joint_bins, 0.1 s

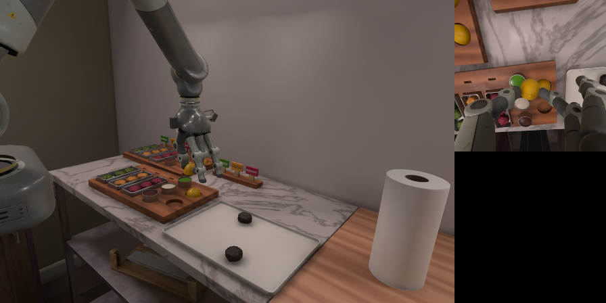R joints -1 26 10 113 -19 48 91, 550 85 100, 1 0 -100, 3 -100 0, 33, tips 0 -30 175, 30 96 176, 0 26 178, -30 97 176. Torso joints 693. Base. Camera 85 -621 392, 63 73 -28, 76 -65 3

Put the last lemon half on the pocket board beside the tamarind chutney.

132 121 127 142 132 120 125 31 128 128 128 128 128 128 128 128 128 128 127 128 128 128 128 128
